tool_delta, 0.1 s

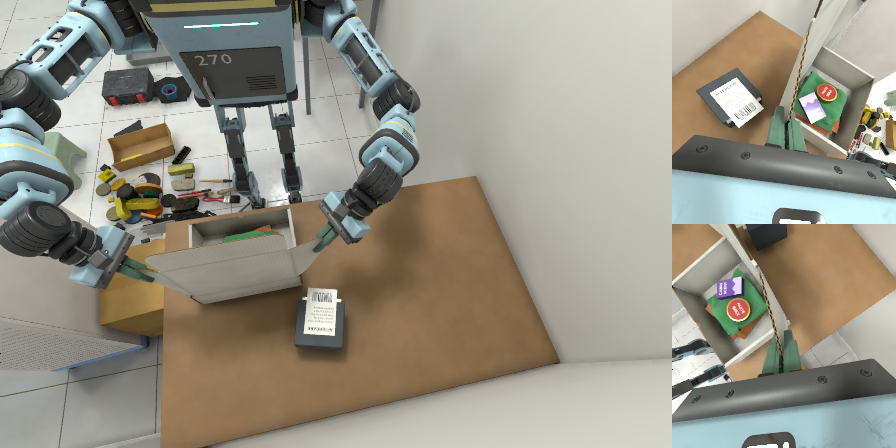R -371 680 193, 48 87 -12, -22 -1 -97, 2. L -14 686 269, -60 68 -42, -57 0 82, 2. Base. Camera 901, 4 90 43, 100 -4 0

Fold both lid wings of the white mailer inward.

R501499502500500500498 L502501501499500499498 B500500500
